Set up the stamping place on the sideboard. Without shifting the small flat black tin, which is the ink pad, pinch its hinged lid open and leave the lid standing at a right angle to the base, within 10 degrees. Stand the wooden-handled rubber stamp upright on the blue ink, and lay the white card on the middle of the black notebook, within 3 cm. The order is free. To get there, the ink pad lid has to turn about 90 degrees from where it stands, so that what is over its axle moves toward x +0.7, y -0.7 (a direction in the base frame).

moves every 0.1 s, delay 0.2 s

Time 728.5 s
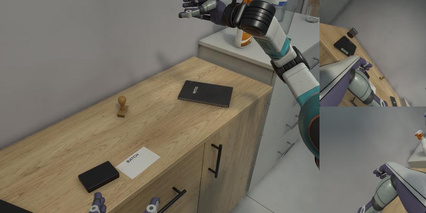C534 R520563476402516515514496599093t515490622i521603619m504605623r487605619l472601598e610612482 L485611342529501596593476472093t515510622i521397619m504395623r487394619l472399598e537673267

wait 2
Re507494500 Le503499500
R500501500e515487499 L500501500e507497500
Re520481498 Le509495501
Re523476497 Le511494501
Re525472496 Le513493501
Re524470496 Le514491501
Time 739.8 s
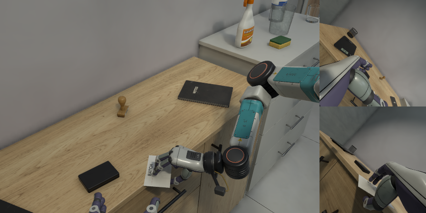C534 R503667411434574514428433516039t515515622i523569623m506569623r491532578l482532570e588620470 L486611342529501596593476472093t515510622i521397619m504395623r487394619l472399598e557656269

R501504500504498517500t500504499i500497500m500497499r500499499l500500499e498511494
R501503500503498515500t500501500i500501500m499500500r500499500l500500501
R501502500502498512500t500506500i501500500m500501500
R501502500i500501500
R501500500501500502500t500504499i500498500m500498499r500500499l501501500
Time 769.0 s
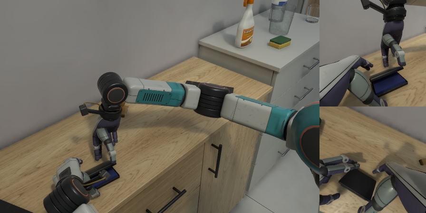C534 R462656418518581445449556566093t515492622i524602620m508628614r492531578l482532570e542627453 L450660401517585549559531426093t515508622i524398620m506397623r491469578l481468570e511654307

R515480536506500510500t500508500i500493502m500466511e530492525 L504497497504498507500t500489500i500510502m500511500
R508486542504500510500t500510500i500492502m500472506e529495522 L503498497503498507500t500488500i500509501m500511500
R505487546503501511500t500511500i500492502 L504497497503497508500t500489500i500509501m500511500
R504487549502501511500t500512500i500491502m500489501 L505497498504497508500t500492500i500509500m500511500
R504487549502500511500t500510500i500490501m500490500 L505498498504497508500t500494500i500510500m500511500
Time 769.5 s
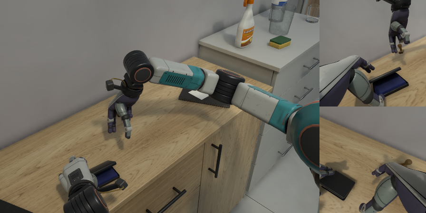C534 R471644437502589454442538572083t515500622i524596621m506600623r492531578l482532570e557623466 L452657400499582557556548433068t515494622i524412623m506411623r491469578l481468570e515662300

R503488548502500511500i500494501m500489500 L504498497504497508500t500495500i500509500m500511500
R503488549502501511500t500499500i500497500m500496500 L505498498504497508500t500495500i500509500m500506500
R504488549502501511500i500498500m500496500 L505498498504496509500t500494500i500505500m500506500
R504488549502501511500t499499500i500499500 L505498498504496509500t500493500i500504500
R504488548503501511500t500502500i500499500 L505498498504496509500t500502499i499503499m500503499
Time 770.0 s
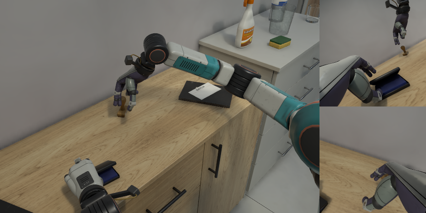C534 R472637464483589458436523573058t516512622i524585623m506584623r492531578l482532570e571623475 L453655399483576562552561440042t515483622i524426623m506427623r491469578l481468570e519669296

R503488548503501511500t500504500m500497500r500500499e518497506 L504498498504496509500t501490498i499508499m500507498r500501497l501500498
R503491545502501511500t501513499i499495500m500493499r500499496l501500497 L505498498504497508500t500498500i500501500m501500500r501500500l501500501
R502495540502501510500t500501500i500501500m500500499r500500499l501500500 L505498498504497508500t500499500i500498500
R499510528502501507500t500502500i500501500m500500499 L504499499504497507500t499500501r500500501
R496522515501501505500t499494500m500504500r500500501l500500502 L504499500503497507500i500498500m500498500
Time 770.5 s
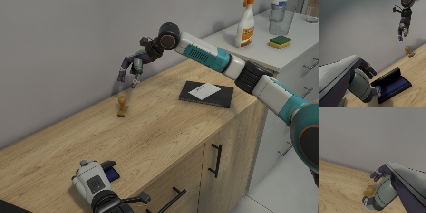C534 R472631490465585461434506575052t516514622i524582623m506580623r492531578l482532570e581623478 L455654398466567566544573448027t516475621i523434622m506433622r491469577l482468569e525676295

R493529504 L503499499503497506500t500498500
R493527497500500501500 L503499499503497506500
R495516495t500499500i500499500 L504499500503497506500
L505500501503497506500
L505501503502498505500
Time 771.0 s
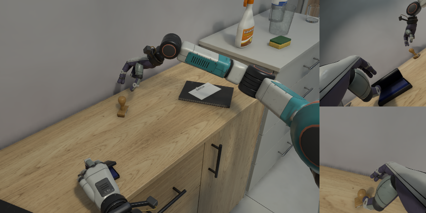C534 R470642498458583463434500575055t515513622i523583623m506582623r492531578l482532570e584627479 L457653398454558568537582455030t515475622i524430623m507430623r491469579l482468571e531682296

L505501505501499504500
R502500501 L504501507
L504501507
L503501505
R500499499 L502502504
